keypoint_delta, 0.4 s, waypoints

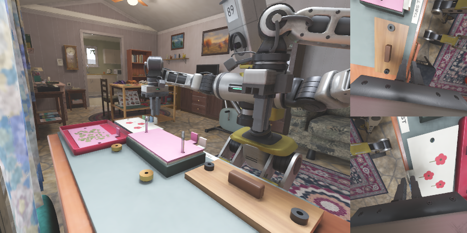R -84 176 773, 0 100 0, -79 0 -61, 12. L 196 112 386, 0 100 0, 79 0 61, 12. Base. Camera 255, 1 24 97, 100 -2 0

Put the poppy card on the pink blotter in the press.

R501532501 L500500500500500500500500500 B500500500
